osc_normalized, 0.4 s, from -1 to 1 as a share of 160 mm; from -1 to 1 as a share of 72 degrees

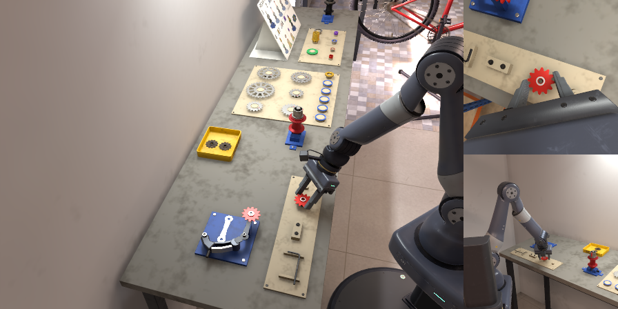R 298 -324 33, 48 -9 -87, -19 -98 0, 51. Base. Camera 838 255 929, -34 -66 -67, -87 49 -4

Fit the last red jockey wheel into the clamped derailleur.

[0.346, 0.045, 0.251, 0.000, 0.000, 0.000, 0.13, 0.000, 0.000, 0.000]
